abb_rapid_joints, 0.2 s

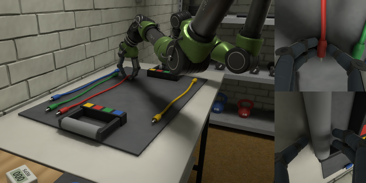R joints 21 1 117 -12 -103 -111, 461 -328 31, 18 40 -90, -1 91 41, 44, tips 0 -31 146, 12 30 147, -12 30 147. L joints -40 27 78 -26 -74 -139, 572 -134 26, 1 -1 -100, 100 1 1, 15, tips 0 20 147, 12 -13 147, -12 -13 147. Torso joints 588. Base. Camera 34 751 349, 45 -81 -36, -87 -49 1
T_ROB_R: MoveAbsJ [21.2,0.7,117.1,-12.5,-103.5,-110.7], vmax, fine, tool0;
T_ROB_R: g_MoveTo 43.9;
T_ROB_R: Set_thumb [0.0,-31.0,145.5];
T_ROB_R: Set_index [11.5,29.9,146.5];
T_ROB_R: Set_middle [-11.5,30.0,146.6];
T_ROB_L: MoveAbsJ [-40.2,27.5,78.0,-25.8,-73.9,-139.1], vmax, fine, tool0;
T_ROB_L: g_MoveTo 15.1;
T_ROB_L: Set_thumb [0.0,19.6,146.6];
T_ROB_L: Set_index [11.5,-12.6,146.8];
T_ROB_L: Set_middle [-11.5,-12.6,146.7];
Set_torso [588.0];
Set_base [0.0,0.0,0.0];

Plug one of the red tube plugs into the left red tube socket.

T_ROB_R: MoveAbsJ [21.2,0.7,117.0,-12.4,-103.5,-110.7], vmax, fine, tool0;
T_ROB_R: g_MoveTo 43.5;
T_ROB_R: Set_thumb [0.0,-31.1,145.4];
T_ROB_R: Set_index [11.5,29.9,146.4];
T_ROB_R: Set_middle [-11.5,29.9,146.5];
T_ROB_L: MoveAbsJ [-40.2,27.4,77.3,-25.5,-73.9,-139.0], vmax, fine, tool0;
T_ROB_L: g_MoveTo 0.1;
T_ROB_L: Set_thumb [0.0,13.1,144.1];
T_ROB_L: Set_index [11.5,-7.1,145.8];
T_ROB_L: Set_middle [-11.5,-7.6,145.7];
Set_base [0.0,0.1,0.0];
